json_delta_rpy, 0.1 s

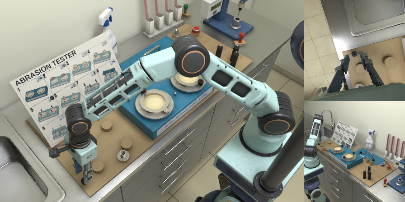R 390 522 77, 0 15 -99, 100 0 0, 40. Base. Camera -91 670 1002, 46 -46 -76, -70 -72 1

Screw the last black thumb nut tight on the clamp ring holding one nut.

{"arm": {"position": {"x": -0.7, "y": 2.2, "z": -8.9}}}
